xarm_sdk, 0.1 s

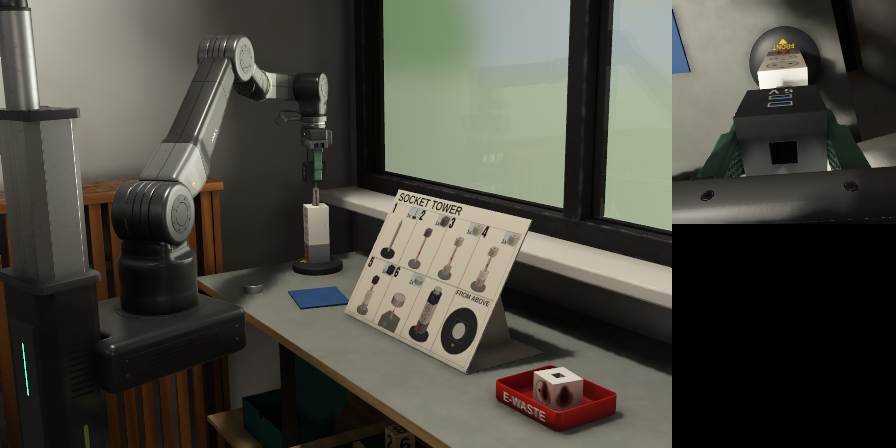R 712 236 258, 0 0 -100, 52 86 0, 56. Base. Camera -772 -1286 575, 70 68 -21, 69 -72 -2
arm.set_servo_cartesian([712.5, 235.9, 257.8, -179.7, -0.1, 148.9])
arm.set_gripper_position(431)
base.move(0.0, 0.0, 0.0)

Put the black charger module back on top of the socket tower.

arm.set_servo_cartesian([712.3, 236.3, 244.8, -179.8, -0.1, 148.9])
arm.set_gripper_position(352)
